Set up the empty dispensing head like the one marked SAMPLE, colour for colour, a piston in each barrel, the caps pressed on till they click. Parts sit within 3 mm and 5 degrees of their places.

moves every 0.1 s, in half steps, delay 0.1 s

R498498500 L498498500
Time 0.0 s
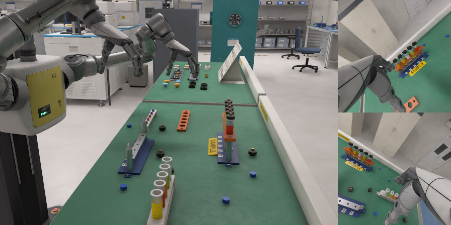C520 R466545488500600500596500473104t509490633i525612635m507613635r489613631e391528432 L516569586500600500404500527104t509510633i525388635m506387635r489387631e468558670

B500498504
B499492515
B498484531
B497477546
B497471557
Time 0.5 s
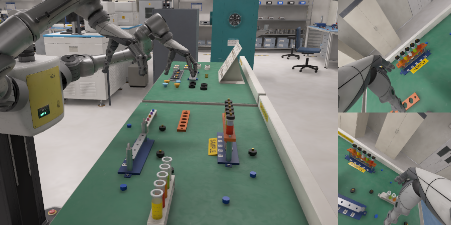C520 R470545491500600500598500479104t509490633i525612635m507613635r489613631e396528431 L513569592500600500402500521104t509510633i525388635m506387635r489387631e463558672

B497466566
B497463572
B497463575
B498464573
B498466567
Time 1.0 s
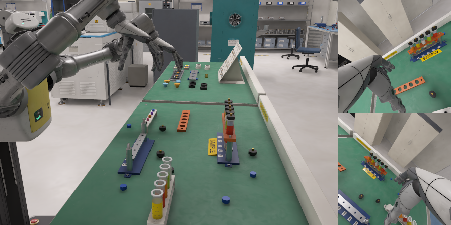C520 R480545506500600500600500504104t509490633i525612635m507613635r489613631e423528430 L498569615500600500400500496104t509510633i525388635m506387635r489387631e430558680

B497470558
B497477547
B498484532
B499492516
L498500502
